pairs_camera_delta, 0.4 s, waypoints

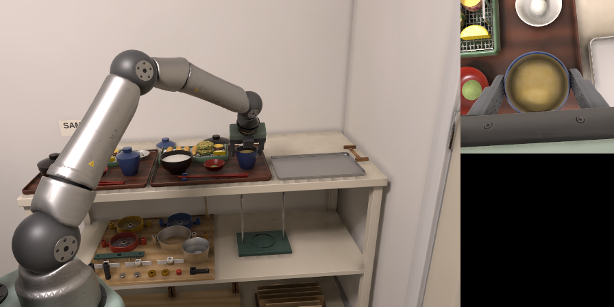R 55 -6 1238, 1 60 80, 100 -5 3, 80. Base. Camera 1333, -4 -93 -37

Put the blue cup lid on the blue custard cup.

position x=-22 y=-59 z=-13 rotation rx=+0.1 ry=+0.0 rz=+0.0 | base forward=+0 left=+0 turn_left=+0.0
